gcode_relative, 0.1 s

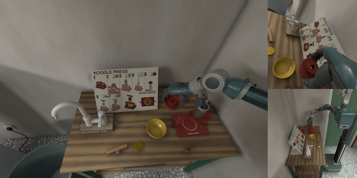R 461 -222 1055, 0 1 -100, 59 81 1, 58, tips 15 9 124, 24 83 125, 6 82 125, -11 43 56, -22 41 51. Base. Camera 131 -11 1543, 66 -5 -75, -7 -100 0

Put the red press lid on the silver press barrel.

G91 G1 X0.0 Y-21.4 Z11.7 A0.1 B-0.2 C3.5 S43.7
